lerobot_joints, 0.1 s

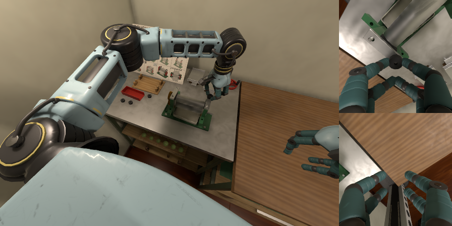R joints 88 73 -72 127 -81 103 -4, 371 -266 214, 0 0 -100, -51 -86 0, 32, tips 19 -24 131, 19 24 131, -19 24 131, -19 -25 131. L joints 99 19 -95 81 -84 82 113, 531 27 173, 10 -8 -99, 62 79 0, 17, tips 19 17 130, 19 -16 131, -19 -5 126, -19 5 126. Torso joints 709. Base. Head 29 56. Camera 117 33 557, 49 27 -83, 48 -88 0
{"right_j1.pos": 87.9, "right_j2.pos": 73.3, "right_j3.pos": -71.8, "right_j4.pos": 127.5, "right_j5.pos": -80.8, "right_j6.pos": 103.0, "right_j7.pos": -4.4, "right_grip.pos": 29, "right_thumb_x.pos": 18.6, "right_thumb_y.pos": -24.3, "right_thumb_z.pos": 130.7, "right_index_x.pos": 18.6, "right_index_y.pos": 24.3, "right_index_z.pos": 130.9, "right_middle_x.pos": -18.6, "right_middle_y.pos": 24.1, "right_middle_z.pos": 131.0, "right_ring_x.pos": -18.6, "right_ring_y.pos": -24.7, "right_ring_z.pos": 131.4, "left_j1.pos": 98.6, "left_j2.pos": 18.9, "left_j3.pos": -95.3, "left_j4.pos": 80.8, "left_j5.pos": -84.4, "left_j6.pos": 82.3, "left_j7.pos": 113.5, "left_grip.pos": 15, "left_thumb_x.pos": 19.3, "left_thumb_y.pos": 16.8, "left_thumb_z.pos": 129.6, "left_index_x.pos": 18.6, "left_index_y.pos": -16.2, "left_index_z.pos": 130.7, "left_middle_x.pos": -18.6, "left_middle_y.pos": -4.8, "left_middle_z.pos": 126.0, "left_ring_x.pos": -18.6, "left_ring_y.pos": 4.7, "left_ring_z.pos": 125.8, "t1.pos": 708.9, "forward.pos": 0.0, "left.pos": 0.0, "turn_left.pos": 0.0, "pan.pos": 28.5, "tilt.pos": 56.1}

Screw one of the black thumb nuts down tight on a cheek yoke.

{"right_j1.pos": 87.9, "right_j2.pos": 73.4, "right_j3.pos": -71.8, "right_j4.pos": 127.6, "right_j5.pos": -80.8, "right_j6.pos": 103.0, "right_j7.pos": -4.4, "right_grip.pos": 29, "right_thumb_x.pos": 18.6, "right_thumb_y.pos": -24.9, "right_thumb_z.pos": 130.6, "right_index_x.pos": 18.6, "right_index_y.pos": 24.1, "right_index_z.pos": 130.9, "right_middle_x.pos": -18.6, "right_middle_y.pos": 24.7, "right_middle_z.pos": 130.5, "right_ring_x.pos": -18.6, "right_ring_y.pos": -25.3, "right_ring_z.pos": 130.6, "left_j1.pos": 96.3, "left_j2.pos": 19.0, "left_j3.pos": -92.2, "left_j4.pos": 79.4, "left_j5.pos": -81.9, "left_j6.pos": 84.0, "left_j7.pos": 72.1, "left_grip.pos": 2, "left_thumb_x.pos": 18.9, "left_thumb_y.pos": -13.4, "left_thumb_z.pos": 112.2, "left_index_x.pos": 18.6, "left_index_y.pos": 27.3, "left_index_z.pos": 98.0, "left_middle_x.pos": -18.6, "left_middle_y.pos": 25.5, "left_middle_z.pos": 102.5, "left_ring_x.pos": -18.6, "left_ring_y.pos": -25.3, "left_ring_z.pos": 102.8, "t1.pos": 708.9, "forward.pos": 0.0, "left.pos": 0.0, "turn_left.pos": 0.0, "pan.pos": 28.5, "tilt.pos": 56.1}
